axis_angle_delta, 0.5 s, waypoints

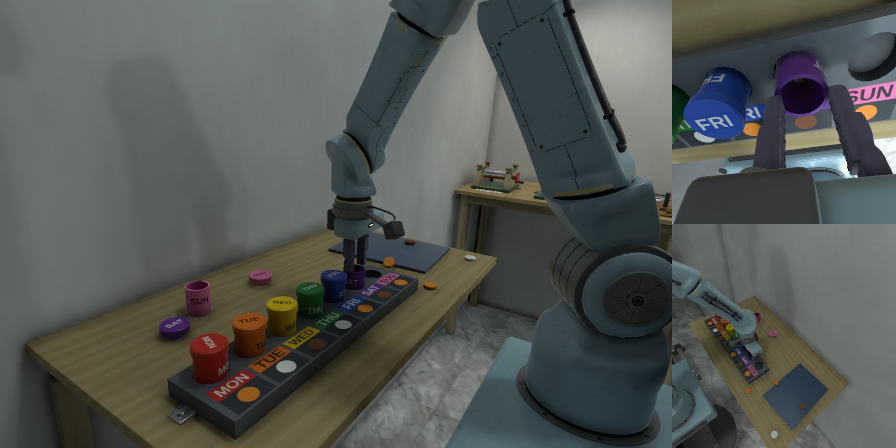R 436 3 69, 0 -1 -100, 1 -100 1, 32. Base. Camera 73 586 343, 54 -79 -28, -82 -57 3

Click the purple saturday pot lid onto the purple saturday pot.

position: 1.9 -1.6 1.8; rotation: 0.02 1.00 0.00 13.8
